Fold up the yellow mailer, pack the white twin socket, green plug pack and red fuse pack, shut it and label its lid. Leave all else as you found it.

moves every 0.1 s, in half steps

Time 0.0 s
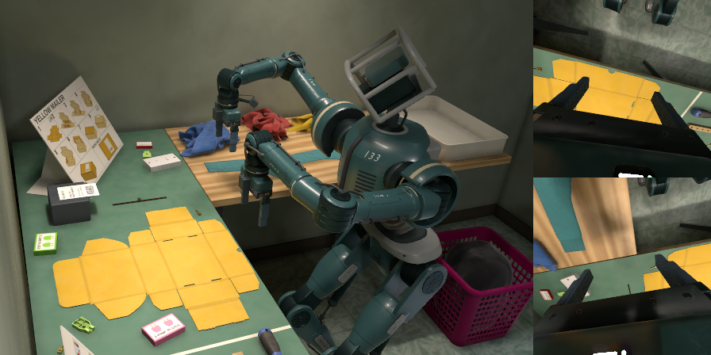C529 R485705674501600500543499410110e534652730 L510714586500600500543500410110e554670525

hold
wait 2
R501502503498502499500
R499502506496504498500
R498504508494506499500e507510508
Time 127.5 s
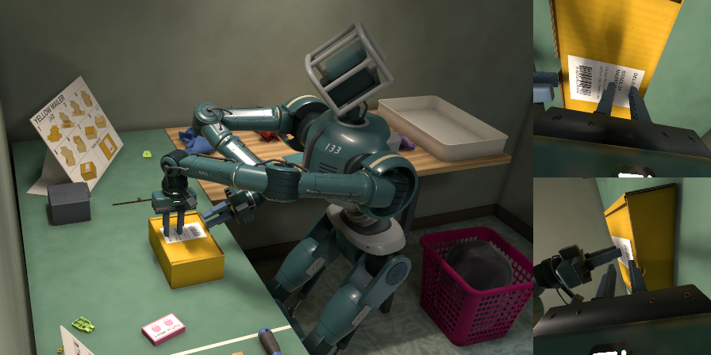C529 R478724587415537462534593515027e470675651 L456730577498600499409498459026e524666544

R472490557 L504478500
R456484568e486466588 L533472515
R455482570 L562480528e522466466
R457484566 L557502524e520474472
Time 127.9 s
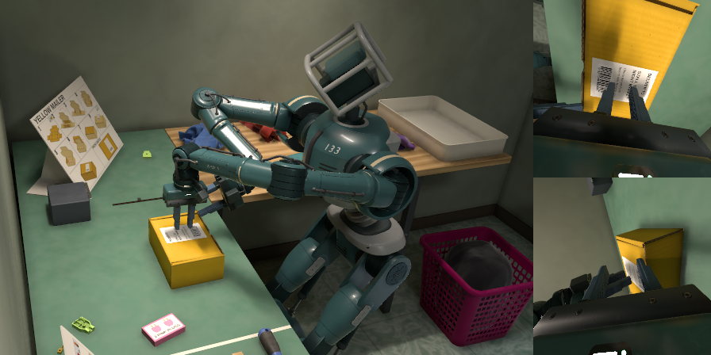C529 R468721601415537462534593515050e467669669 L464726581497600499409497459026e526661540

R459486560 L539520516
R467490549 L518530508
R476492538 L506530501500500500500
R487496518 L500520500
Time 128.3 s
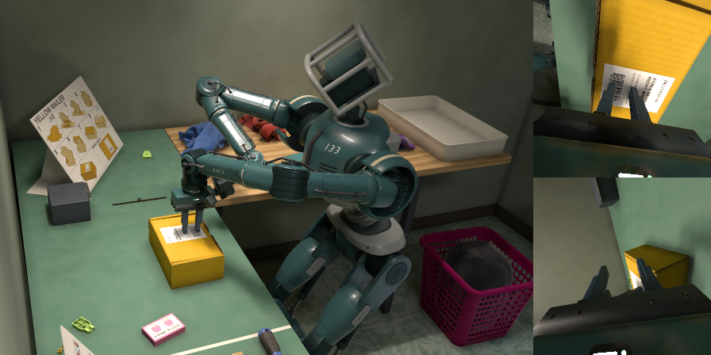C529 R462719611415537462534593515050e469666687 L468730582497600499409496459025e528661537

R496500505
hold
hold
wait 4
R497502501
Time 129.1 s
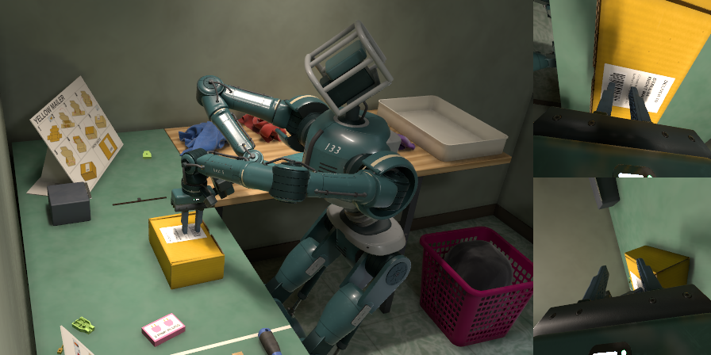C529 R462719611415537462534593515050e469666687 L468730582497600499409497459026e528661537

hold
hold
R498500499
L502498496500500500534
L505470489
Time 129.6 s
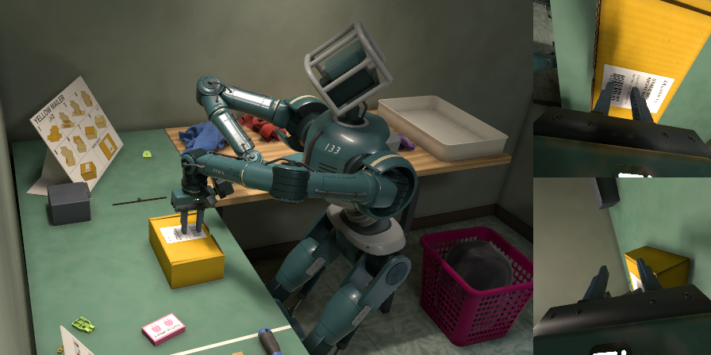C529 R461719611415537462534593515050e469666688 L468730582497600499409497459035e528661537

L513448471
L529448447e535466457
L537460429e546472444
L539466425e551478442
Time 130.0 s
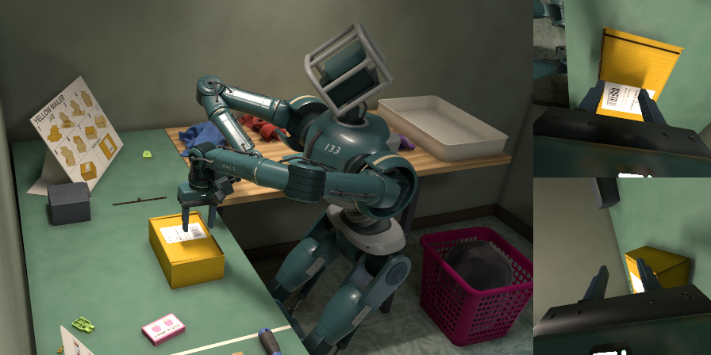C529 R461719611415537462534593515050e469666688 L474719570497600499409496459060e535655528

L539468425e551482446
L539468425
L539470425
L536472431
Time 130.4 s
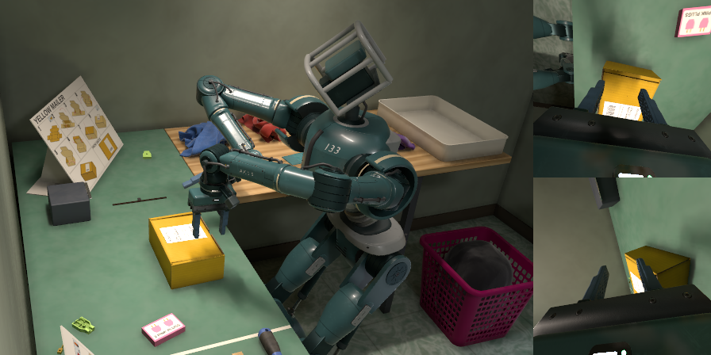C529 R461719611415537462534593515050e469666688 L483712553496600499409496459060e548652516

L531476442
L523482455e533492480
L515488472
L506494487
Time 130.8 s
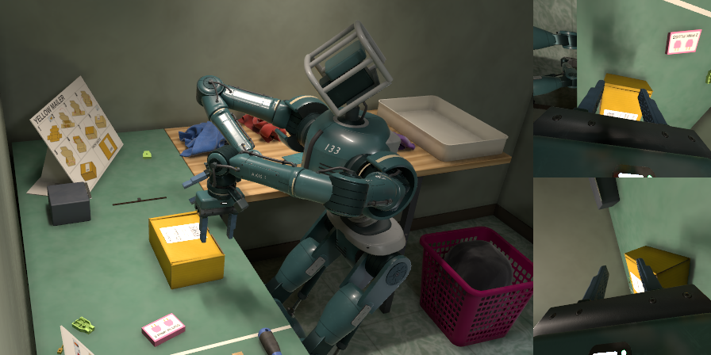C529 R461719611415537462534593515050e469666688 L488708545496600499409496459060e556651511

hold
hold
hold
hold
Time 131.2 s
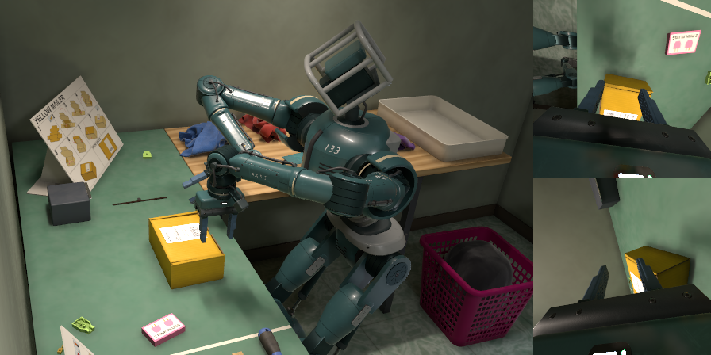C529 R461719611415537462534593515050e469666688 L487709545497600499409496459060e556651510

hold
hold
hold
hold
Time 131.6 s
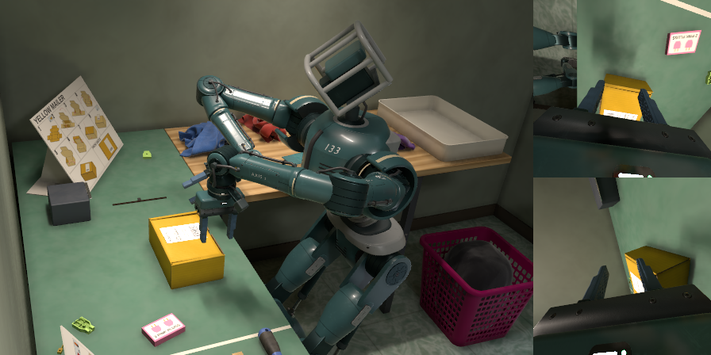C529 R461719611415537462534593515050e469666688 L487709545497600499409497459060e556651511

hold
hold
hold
hold
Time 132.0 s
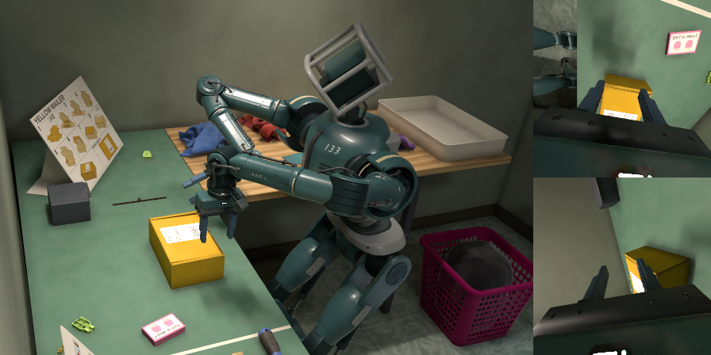C529 R461719611415537462534593515050e469666688 L487709545497600499409497459060e556651511

done
